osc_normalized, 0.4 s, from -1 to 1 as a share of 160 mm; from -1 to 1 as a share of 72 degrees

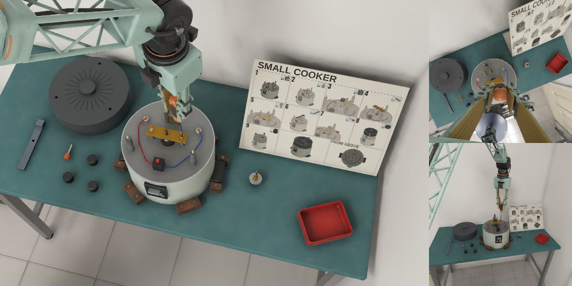R 723 -454 1117, 3 -1 -100, -51 -86 -1, 31. Base. Camera 168 -679 2141, 43 10 -90, 24 -97 0

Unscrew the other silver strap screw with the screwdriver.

[-0.001, -0.015, 0.001, -0.004, 0.003, 0.477, 1.00, 0.000, 0.000, 0.000]
